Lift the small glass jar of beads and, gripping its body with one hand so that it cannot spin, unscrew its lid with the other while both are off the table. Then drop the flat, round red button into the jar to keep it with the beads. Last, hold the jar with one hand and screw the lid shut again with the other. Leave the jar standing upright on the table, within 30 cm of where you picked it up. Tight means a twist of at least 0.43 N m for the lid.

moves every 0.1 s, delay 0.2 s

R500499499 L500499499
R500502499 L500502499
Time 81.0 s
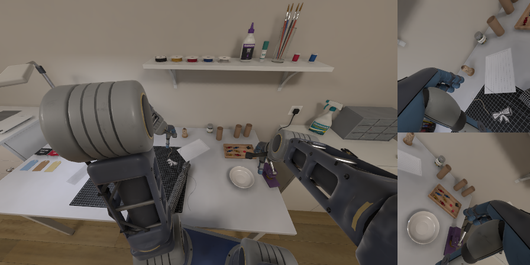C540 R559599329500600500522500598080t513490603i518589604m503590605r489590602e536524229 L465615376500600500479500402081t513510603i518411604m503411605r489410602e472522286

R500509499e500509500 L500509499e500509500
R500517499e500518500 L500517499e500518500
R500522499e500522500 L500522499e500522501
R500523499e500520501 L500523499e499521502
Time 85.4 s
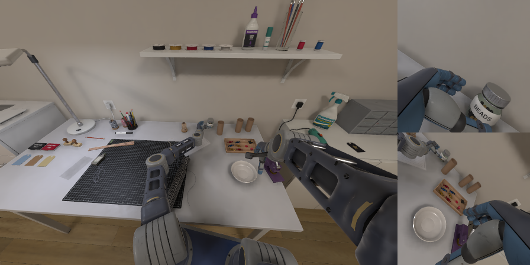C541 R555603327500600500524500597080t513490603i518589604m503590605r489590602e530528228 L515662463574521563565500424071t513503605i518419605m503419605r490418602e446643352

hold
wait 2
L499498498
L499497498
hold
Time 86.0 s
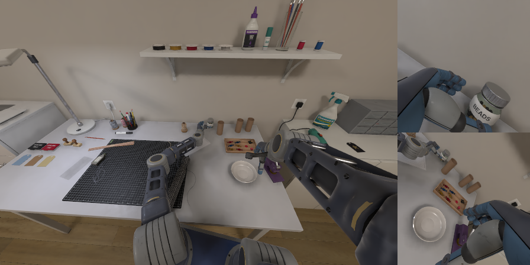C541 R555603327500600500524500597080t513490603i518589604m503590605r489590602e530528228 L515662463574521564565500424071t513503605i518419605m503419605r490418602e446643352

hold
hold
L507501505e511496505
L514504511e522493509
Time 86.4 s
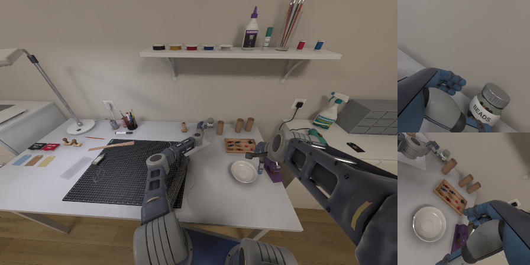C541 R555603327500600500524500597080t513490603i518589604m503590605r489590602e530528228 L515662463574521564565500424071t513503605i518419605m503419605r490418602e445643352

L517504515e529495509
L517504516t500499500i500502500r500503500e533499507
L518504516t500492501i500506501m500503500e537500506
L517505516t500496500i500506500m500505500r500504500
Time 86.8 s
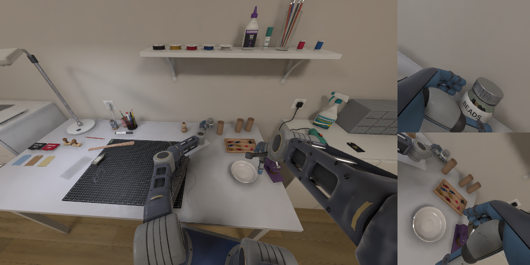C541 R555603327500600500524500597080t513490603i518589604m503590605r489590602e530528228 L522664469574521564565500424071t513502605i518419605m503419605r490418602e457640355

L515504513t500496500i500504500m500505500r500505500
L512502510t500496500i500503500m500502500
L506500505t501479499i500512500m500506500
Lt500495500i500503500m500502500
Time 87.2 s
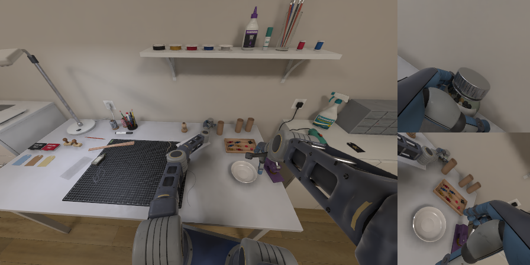C541 R555603327500600500524500597080t513490603i518589604m503590605r489590602e530528228 L528666476574521564565500424060t513497605i518425605m504423605r490424602e473640356

Lt499505499i500497500
L500499499t499503500i500499500m500505500r500505500
Lt500502500i500501500m500505500
Lt500501500i500499500m500505500r500505500
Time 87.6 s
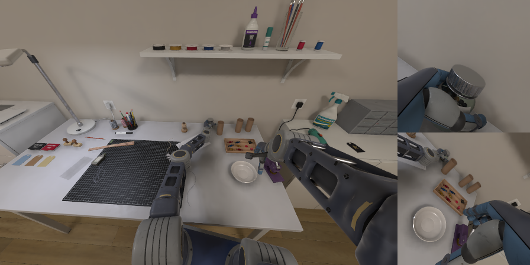C541 R555603327500600500524500597080t513490603i518589604m503590605r489590602e530528228 L529666476574521564565500424052t513492605i518428605m504427605r490426602e474640356

Li500498500m500505500r500505500
Lm500505500r500505500
Lm500505500r500505500
Lm500505500r500505500
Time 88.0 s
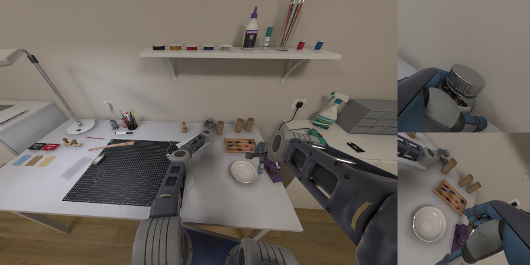C541 R555603327500600500524500597080t513490603i518589604m503590605r489590602e530528228 L529666476574521564565500424049t513493605i518428605m504434605r490432602e474640356

Lm500505500r500505500
Lm500505500r500505500
Lm500505500r500505500
Lm500505500r500505500
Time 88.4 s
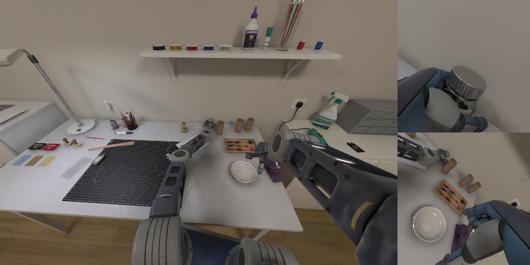C541 R555603327500600500524500597080t513490603i518589604m503590605r489590602e530528228 L529666476574521564565500424047t513493605i518428605m504440605r490438602e474640356

Lm500505500r500499500
Lm500505500
Lm500505500
Lt500499500m500501500r500501500
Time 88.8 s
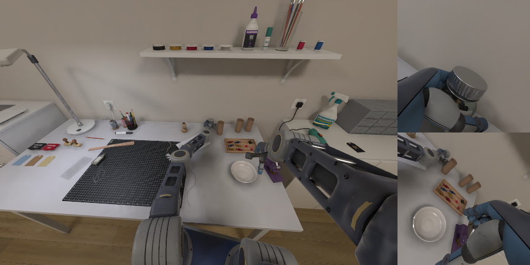C541 R555603327500600500524500597080t513490603i518589604m503590605r489590602e530528228 L529666476574521564565500424045t513494605i518428605m504445606r490439602e474640356

Lt501481498i500510500m500504498r500503499
Lt503464491i500520497m500509495r500505499
Lt504456484i499526495m500513493r500507498
R499499499500501500500t500505501i500495501m500494500r500494500 L499498499t502467488i499517496m501516492r501509498
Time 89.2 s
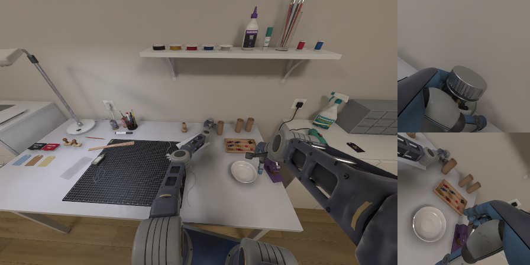C541 R555603327500600500524500597080t513490603i518589604m503590605r489590602e530528228 L529666476574521564565500424028t514482603i518437605m503446605r489439602e474640356

R497499503500505500500t500508502i500493502m500499500 L495493495t502467486i499519494m501523490r501510498
R495498508500509500500t500521504i500488503m500492501r500494500 L490486491i500518495
R493497512500514500500t500506500i500495500m500495500r500495500 L487481487m500522491r501509498
R492497513500517500500t500501499i500499499m500496500r500495500 L488479484t501467486i500514497m500518492r500508498
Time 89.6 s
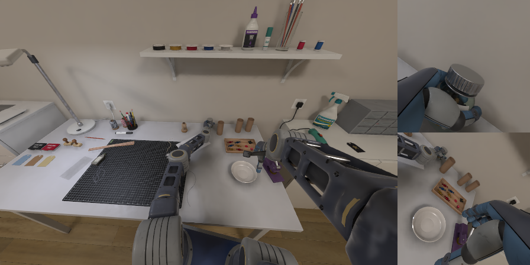C541 R554603329500600500531500595073t513498606i518582606m503586606r490584602e528528230 L527664474574521564565500424018t515478602i517444603m504450604r490444601e468639356

R492498515501518500500t500495498i500502498m500496499r500495500 L488480481
R492498515501518500500t500499499i500499499m500496500r500497500 L491480478500501500500
R492497515500518500500t501516500i500491501m500494500 L494480471501504499500
R491497515500518500500t500501500i500498500m500498500 L497480465501507499500
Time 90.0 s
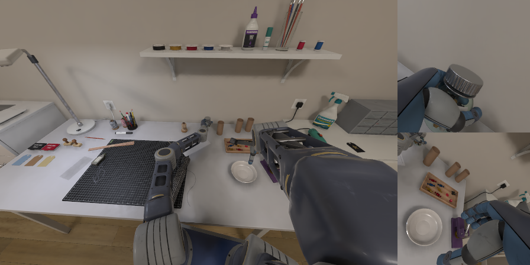C541 R551602336500600500555500584066t513500605i518579605m503579605r490578602e519527239 L522655466574521564565500424019t514479602i517445603m504451604r489445601e452635355

R491497515501518500500 L501483460501509500500e463496488
R491497515500517500500 L505484457501509500500e467498487
R491498515500517500500 L506484456501509499500
R491498514500518500500 L507484456501509499500
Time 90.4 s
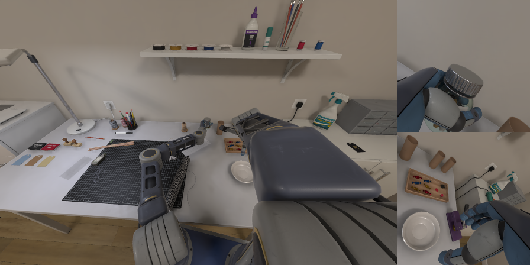C541 R547601343500600500575500566062t513503605i518577605m503577605r490578602e517527248 L522648449581520555556501417019t514480602i517445603m504451604r489445601e436633351

R492499513500517500500 L507486459501508500500
R493500511500515500500e546496530 L506487462501507500500
R493498509500513501500e573499534 L505488466501507500500
R494496509501512501500e580507540 L505489470501506500500
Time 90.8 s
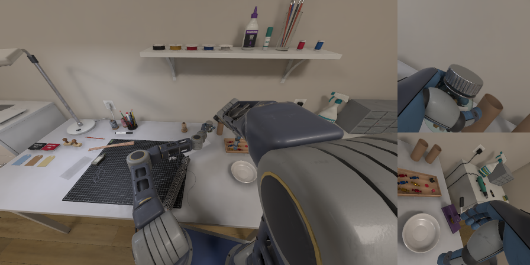C541 R544601349500600499589500545063t512502605i518577605m503577605r490578602e529525260 L524642431587518546546501411019t514480602i517445603m504451604r489445601e425630346

R495497509502512500500e553511538 L504490472501506499500
R494499509501513499500 L504489469500506499500t500465485i500512497m500518491r501507498
R493499510500515500500 L505487462500507500500e486493491
R492500511500517500500 L506486458501508500500e486495490
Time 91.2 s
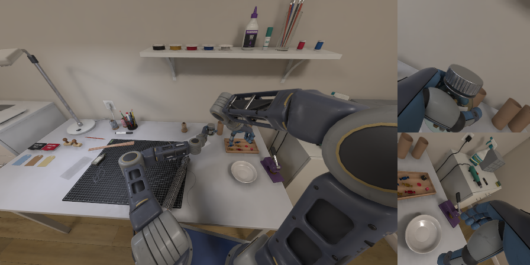C541 R541600354500600500596500527063t512502605i518577605m503577605r490578602e552528275 L526638417591517538538502407019t514480602i517445603m504451604r490445601e419628342

R492501511500518500500 L507485457501509499500
R492500511500518500500 L507484456501509499500
R493500510500517500500 L506485456501508500500
R492501510500517500500 L506486457501508500500
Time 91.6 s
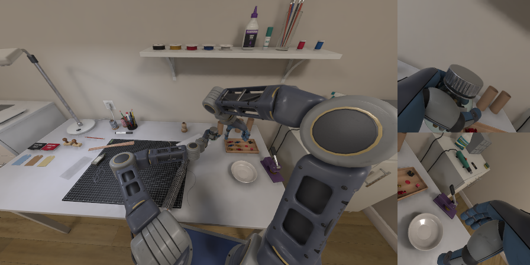C541 R538600360500600500600500500063t512502605i518577605m503577605r490578602e554534290 L529632398595516526526503403019t513480602i518445603m504451604r490445601e413624338

R491501512500518500500 L506487459501508500500e490495492
R489502514500518500500e489515529 L505488466501507500500e493496494
R487504515500517500500e483514526 L504491475501505500500e496495496
R486505514500517500500e480514524 L503494483500504500500e497496498
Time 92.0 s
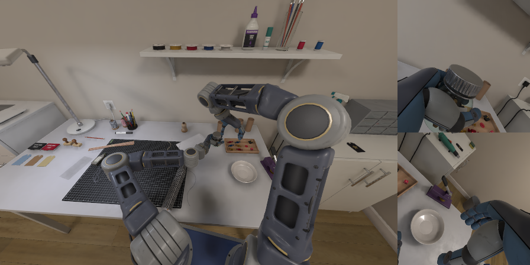C541 R534601365500600500596500473063t512502605i518577605m503577605r490578602e551540303 L531627380597516516515504401019t513480602i518445603m504451604r490445601e409621335

R487506512500518500500e480515522 L502496490e498498499
R487507511500518500500e481515520 L501497494e499498499
R487507510501517500500e482514518 L500498497e500499500
R489507507501515500500e484512515 Le500499500
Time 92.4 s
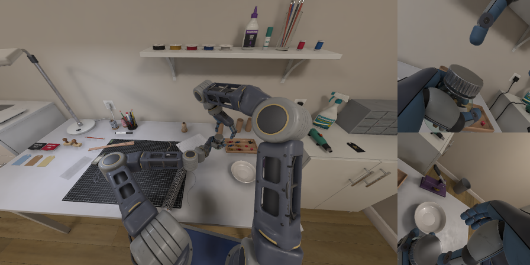C541 R528604372500600499586500448063t512502605i518577605m503577605r490578602e543547313 L531625375598516512512504401019t513480602i518445603m504451604r490445601e408620334

R492506505500512500500e487510511
R495504503500508500500
hold
R500499499500501500500 Lt502465486r500508497
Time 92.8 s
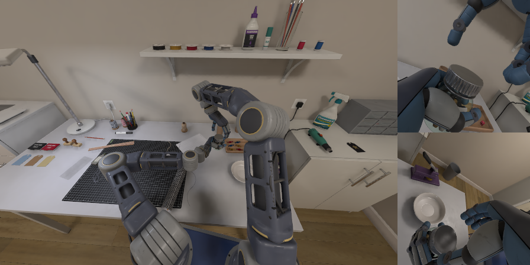C541 R524607375500600500574500433063t512502605i518577605m503577605r490578602e537551318 L531625375598516512512504401019t513480602i518445603m504451604r490445601e408620334

hold
hold
hold
hold
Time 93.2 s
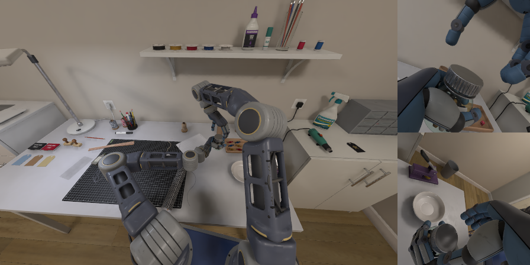C541 R524607375500600500574499432063t512502605i518577605m503577605r490578602e537551318 L531625375598516512512504401019t513480602i518445603m504451604r489445601e408620334

R500498498 L501499499
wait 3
R501505499t500502500i500498500m500499500r500498500 L500499499501500500500
R501510498t501514500i500491500m500495500e497500500 L500499499502500500500
R501513498t500505500i500496500m500498500r500498500e496500499 L500499499502500501500i499511497m500519490r501508497
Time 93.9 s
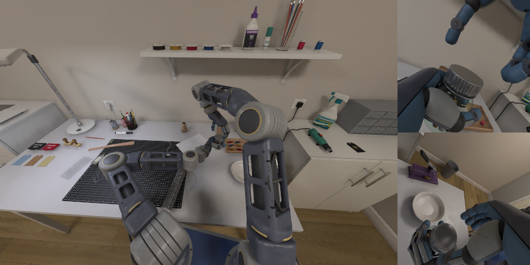C541 R524607375500600500574500433063t512502605i518577605m503577605r490578602e537551318 L532625375598516512512504401019t513480602i518445603m504451604r489445601e408620335

R500512499t501517499i500490500m500494500r500496500e496500500
R500511499t500496499i500501500m500498500r500497500e496500501 L500499499501500500500
R500509499m500499500e497500500
Rt499492500i500504500e498501500
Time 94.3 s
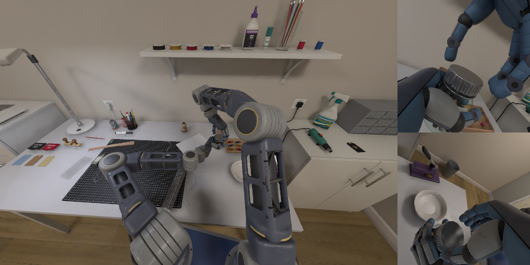C541 R524613374500600500574499433045t513513605i518569605m503573605r490574602e535551318 L532625375598516513512506401019t513480602i517445603m503452604r490446601e408621334

R500501499t500496500
Rt500499500
Rt500505500i500495500m500495500r500495500
hold
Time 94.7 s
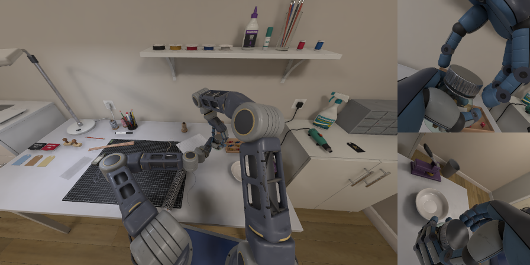C541 R524615374500600500574499433054t513505604i518572605m503573605r490573602e535551318 L531625375598516513512507401019t513480602i517445603m503452604r490446601e408621334

Rt500505500m500495500r500495500
Rt500505500i500495500m500495500r500495500
Rt500504500i500495500m500495500r500495500
Rt500499500i500501500m500495500r500495500
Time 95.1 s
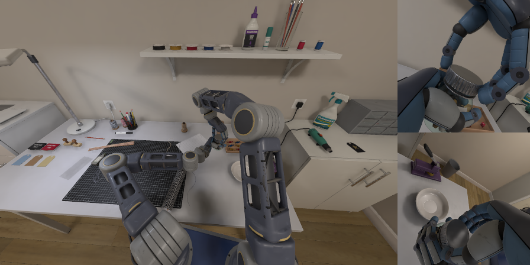C541 R524615374500600500574499433044t513510604i518568605m504567605r490567602e535551318 L531625375598516513512507401019t513480602i517445603m503452604r490446601e408621334

Rt501516498i500491499m500496499r500496500
Rt503534491i499482496m500492498
Rt504545482i499474493m500488496
Ri499474492m500487495 Lt501465486i501511498
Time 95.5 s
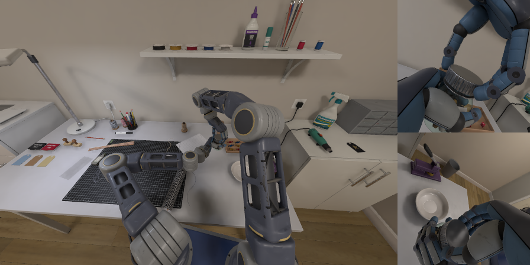C541 R524615374500600500574499433040t513513605i518566605m503565605r490562602e535551318 L531625375598516513512507401019t513480602i517445603m503452604r490446601e408621334

Rt504543481i499471491m501484495r500497500
Ri499470491
Rm501483495
hold
R500499499500496500500
R500499499500492500500e496496495
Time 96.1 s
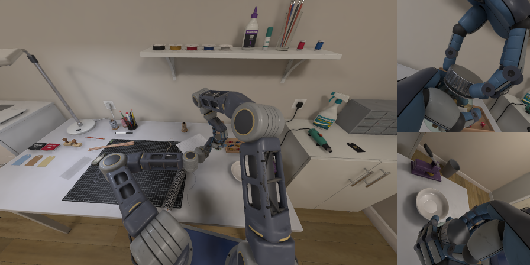C541 R524615374500600500574499433038t513515605i516567605m503565605r490559602e535551318 L532625375598516513512507401019t513480602i518445603m503452604r490446601e408621334

R500499498500488500500
R501498498500485500500
R501498499500484500500
R501499499501484500500t500543481
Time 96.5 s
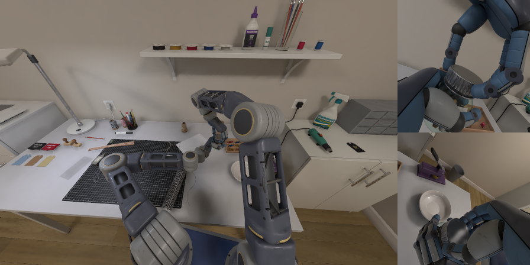C541 R524615374500600500582499443038t516515605i515567605m502564605r490559602e534548315 L532625375598516513512507401019t513480602i518445603m503452604r490446601e408621335

R501499499501482500500
R500499499500479500500
R500499499500473500500
R500498499500467500500
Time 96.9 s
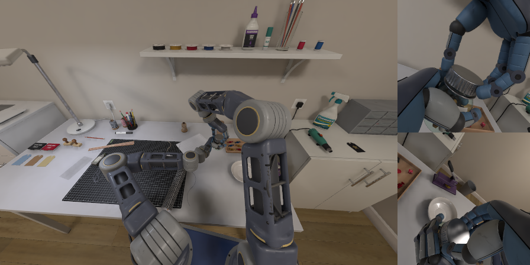C541 R524615374500600500594500467038t514515605i515567605m502565605r490559602e534544310 L532625375598516513512507401019t513480602i518445603m503452604r490446601e408621335

R500498499500459500500t501542481m502484495
R501499499500452500500
R501498499500448500500e517480464
R500498498500447500500
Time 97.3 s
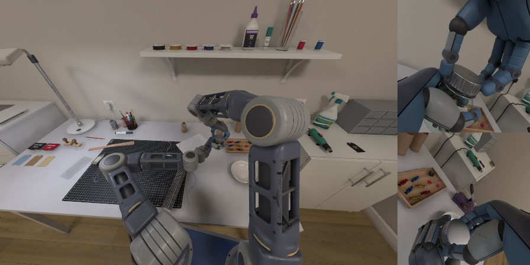C541 R524615375500600500597500522038t511515604i516567605m502565605r490559602e537536298 L532625375598516513512507401019t513480602i518445603m503452604r490446601e408621334

R500499498500448500500
R500499498500449501500t507543481r500493498
R501498499500454501500
R501499499500460501500e521498489
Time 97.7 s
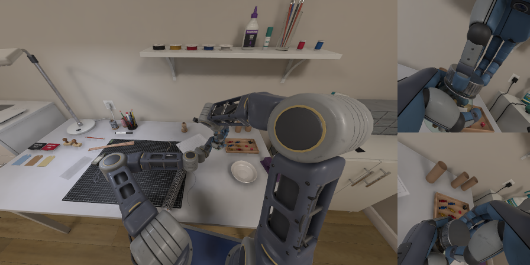C541 R524614374501600500552500586038t509515604i516566605m503566605r490559602e543530283 L532625375598516513512507401019t513480602i518445603m503452604r490446601e408621335

R500499499500462501500m501483495r500497500
R500499499500462500500e549512507
R500499500500461500500t507543481r500499500
R501499500500460500500r500502500
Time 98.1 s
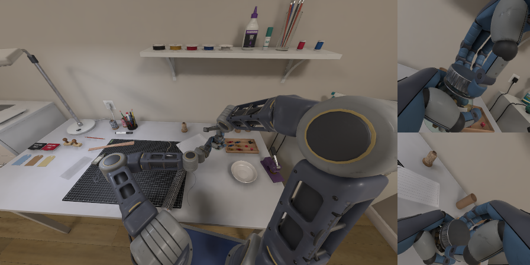C541 R524615374500600500492500600038t510514604i516566605m503565605r489557602e557531281 L531625375598515513512507401019t513480602i518445603m503452604r490446601e408621334

R501498499500459501500
R500498499500458501500r500499500
R500498499500454500500t507543481i501471491r501494498
R500498499500451500500 L500499499
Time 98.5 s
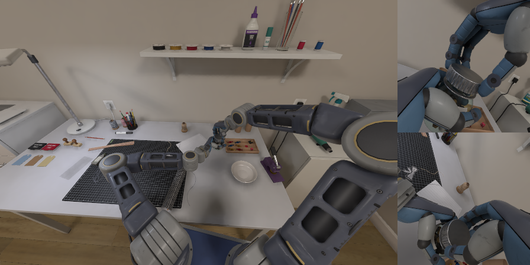C541 R524614374500600500436500577038t510514604i516566605m503565605r489559602e589552291 L531625375598515513512506401019t513480602i518445603m503452604r490446601e408621334

R499499500500449500500r501499500
R499499499500448500500
R499499499500447499500
R499499499500447499500
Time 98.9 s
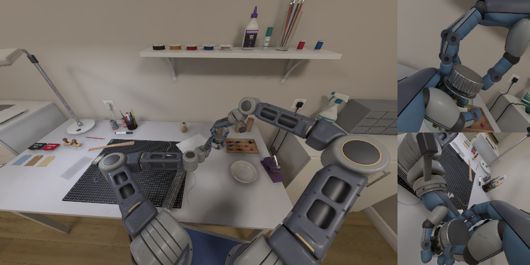C541 R525614374499600500401499513038t511514604i521565605m503565605r490557602e596577310 L531625375598516513512507401019t513480602i518445603m503452604r490446601e408621334

R499498499500447500500t508543480e461520539 Lt500466487m501519489r501508497
R499499499500448499500
R499499498501454499500e459493521
R499499498501462499500e464481510
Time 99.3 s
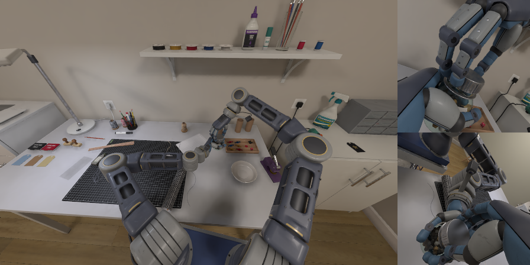C541 R525614374499600499422499438038t511515604i521565605m504565605r490557602e580586327 L531625375598516513512507401019t512480602i518445603m504452604r490446601e408621334

R500498498500472499500e471481506
R500498499500480499500e478480500 Lt502465486i499510497
R500496499501489499500t507543480i496472491r499500500e485481497
R500493499e491486496
